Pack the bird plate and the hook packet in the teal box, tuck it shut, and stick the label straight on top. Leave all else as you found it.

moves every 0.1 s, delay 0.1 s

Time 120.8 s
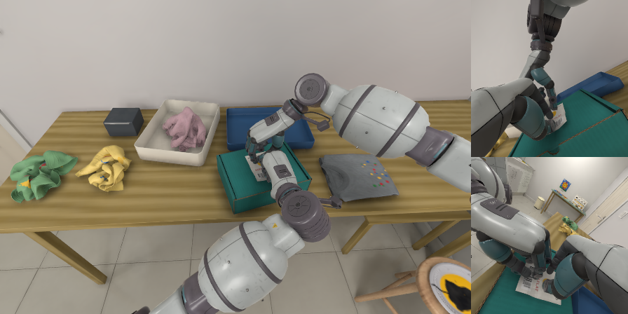C546 R519632374494600500401495485004t521540653i524576655m509554593e626585304 L522635364482581556527559424000t522452651i524429655m509446593e448651258 E495546

hold
R501506501500500500500 Lt499534505
R501511501
R501512501e501501499 Lt499533505
R500510502
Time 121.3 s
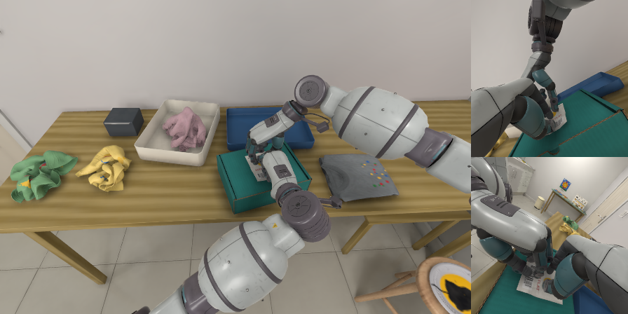C546 R519634374495600500401495485004t521540653i524576655m509554593e626585304 L522635364482581556527559424000t522452652i524429655m509446593e448651258 E495546

R500508502
R500510502t500499500
hold
R500510502t500498501
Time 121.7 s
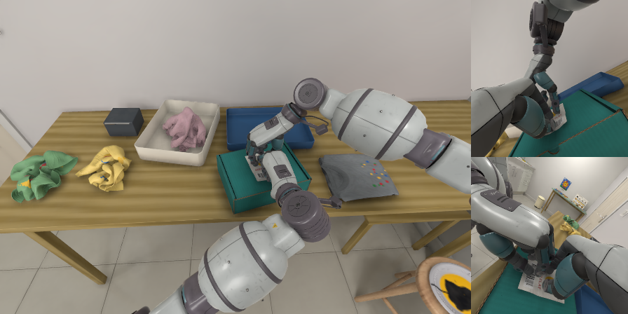C546 R519635374495600501401495485003t521541653i524576655m509554593e626585305 L522635364482581556527559424000t522451652i524429655m509446593e448651259 E495546

hold
hold
R500508504
R498507507t500497501
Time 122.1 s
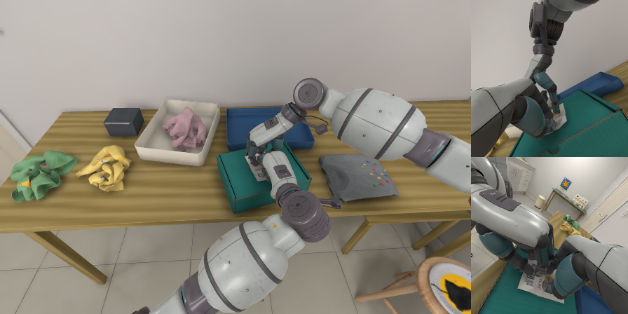C546 R519635374495600501401496485003t522541653i524576655m509554593e626585305 L522635364482581556527559424000t522451652i524429655m509446593e448651258 E495546

R497507510t499497501 Lt498535504
R496507513
R496507514t494498500
R497507514
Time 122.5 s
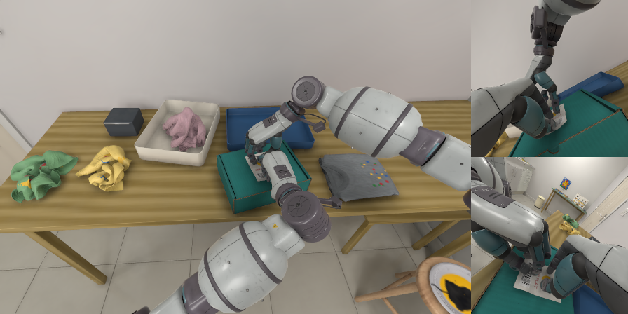C546 R517635377495600500401495485004t526540654i524576655m509554593e623585307 L522635364482581556527559424000t522451652i524429655m509446593e448651258 E495546

R497507514t493498500 Lt498535504
R497506514t492497500
R497506515
R497507514t492497500 Lt498535505
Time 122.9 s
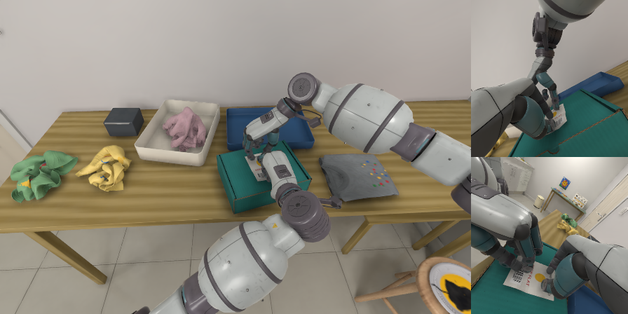C546 R516635382495600500401495485004t523540653i524576655m509554593e619586310 L522635364482581556527559424000t522452652i524429655m509446593e448651258 E495546

R498507510
R499507505
hold
Lt498535504
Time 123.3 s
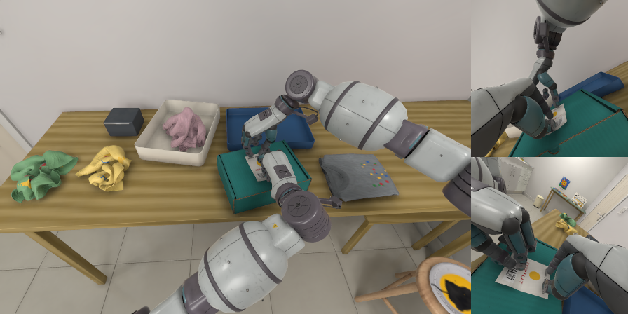C546 R515635384495600500401495485005t520540653i524576655m509554593e618586311 L522635364482581556527559424000t522452652i524429655m509446593e448651258 E495546

hold
R501508502500497499500
R501509501500494497500t497497501 L500513502
R500509501500495497500t498497501 L500509502
R501510501500497499500t499497501 L500505502
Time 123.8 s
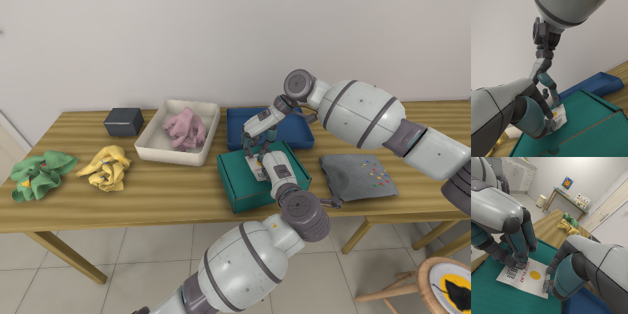C546 R515635384497600501402498481004t518540653i524576655m509554593e616585312 L522635364482581556527559424000t522452652i524429655m509446593e448651258 E495546

Rt500497501 L500501502t497532504
R502510501500499500500 L500498503
Rt500497501 L499498506t497524503e498497506
Rt501497501 L497499511t498518502
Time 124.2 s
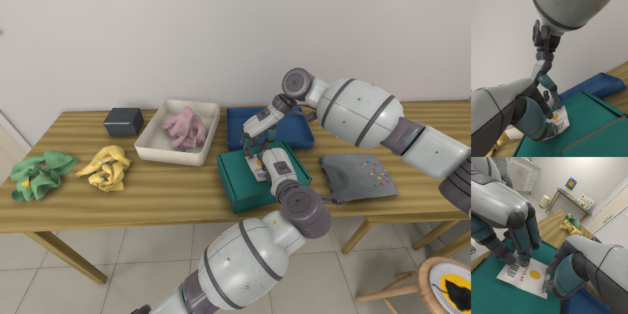C546 R515635384498600501402498478004t519540653i524576655m509554593e616585312 L522632365482581555527558423009t521467655i524429655m509446593e448650260 E495546

L495501517t498511501
L493505520t499503500
Rt502497500 L493509519t499496500
L495512515t500493500
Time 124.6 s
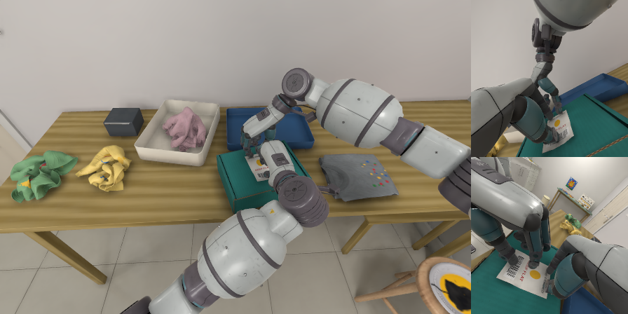C546 R515635384498600502402498478004t519540653i524577655m509554593e616585312 L520631370482582554527557422017t520475656i524429655m509446593e448649264 E495546

Rt503496500 L497514509t500492499
Rt503497501 L498517505t501493499e492501498
L499518503t501495499
L499519503t501499500
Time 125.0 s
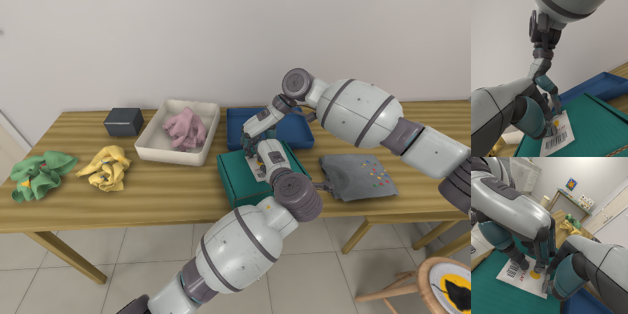C546 R515635384498600501402498478006t521539653i524576655m509554593e616585312 L519634373482582554527557423000t520457654i524429655m509446593e447649263 E495546

Rt502498501 L500516503t501502501
R501510500
Rt502499501 Lt501510503
Lt501512503
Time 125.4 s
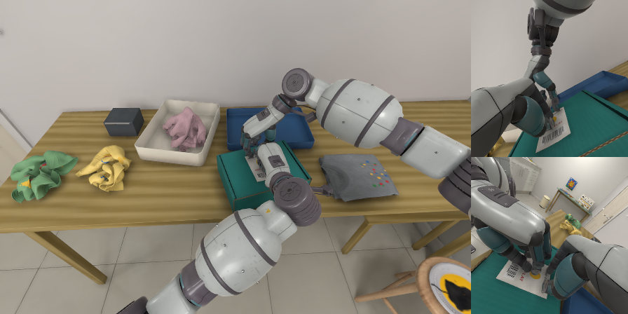C546 R515635384498600502402498478005t521539653i524576655m509554593e616585312 L520636372482582555527558423000t521447651i524429655m509446593e447649263 E495546

Rt503499500 Lt501513503
L499508502t501515503
L500507499t501516504
Ri500501500 L502506495t501517504
Rt503500500 L504506490t500519504
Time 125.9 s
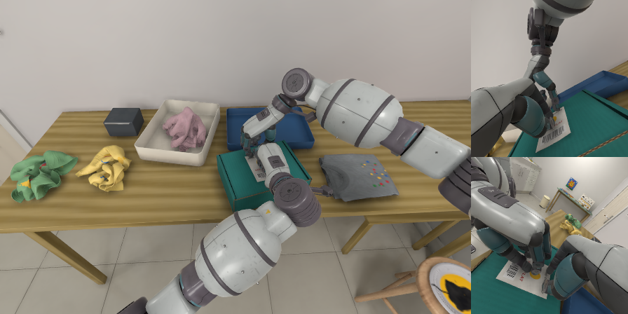C546 R515635384498600501402498478006t521538653i524576655m509554593e616585312 L519636371482581555527558423000t522447651i524429656m509446593e447650262 E495546

L505506488t500520504
Rt502500500 L505506488t499520505
Rt501504499i501496499m500500499 L505507488t499520505
Rt501508498i501493498m500499496 L505507489t498520505e499503495
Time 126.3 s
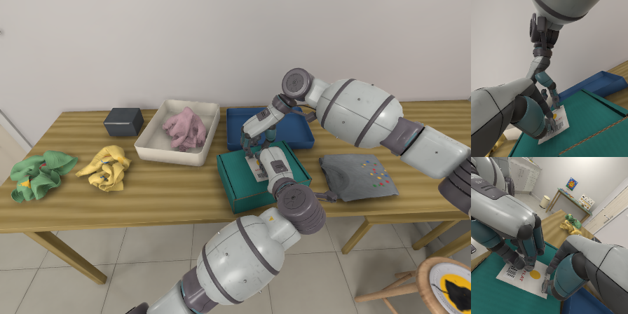C546 R515635384498600501403498478006t521539653i524577655m509554593e616585312 L521636367482581555527558423000t523450651i524429655m509446593e448651259 E495546

Rt501510498i501491498 L503509492t498521505
Rm500500496 L502510496t497522505
Rt500503499m500500496 Lt497523505
Rt499493502i499504501m500500503 Lt496525505
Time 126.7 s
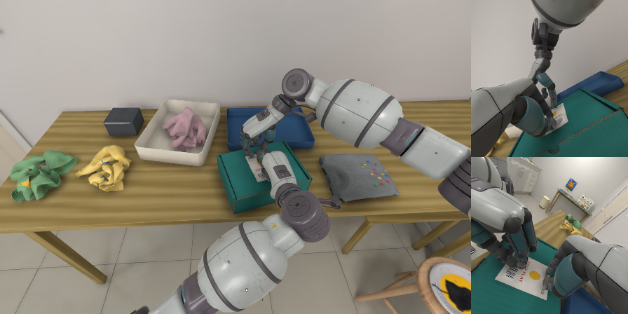C546 R515635384497600501402498478000t522548651i524572654m509554588e616585312 L522636364482581556527559424000t524448652i524429655m509446593e448651258 E495546

Rt499492502i499506501m500500503 Lt496526504
Ri499507502m500502504 Lt496527504
R502508501t499494502i499506502m500501502 Lt496528504
R501504501500500498500t499494502i499506502m500500502 Lt496528505
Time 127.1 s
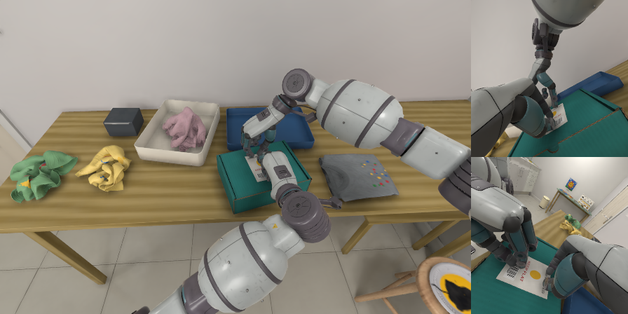C546 R515635384498600501402498478000t522543652i524574654m509554591e616585312 L522636364482581556527559424000t522450651i524429655m509446593e447651258 E495546

R501500499500500497500t500494502e502493502
R501499490t500496501i499506502m500500501 Lt496528505
R502499480t500499500i499504501
R503501476t500502499i500499499 Lt496528505
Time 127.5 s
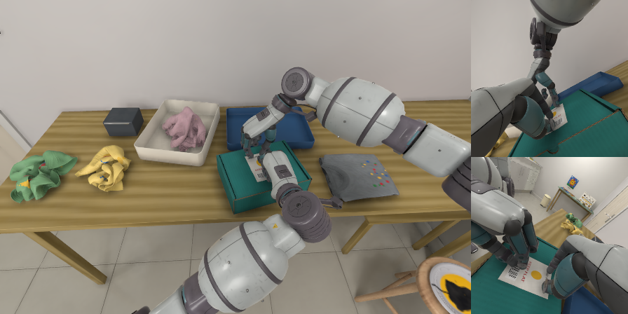C546 R516634380500600501402501478009t521538654i523580656m509554593e619583310 L523635363482581556527558423000t522451652i524429655m509446593e448651258 E495546

R502502480i500496499
R501507488 Lt496529504
R499510497i500498500 Lt497529504
R499509506
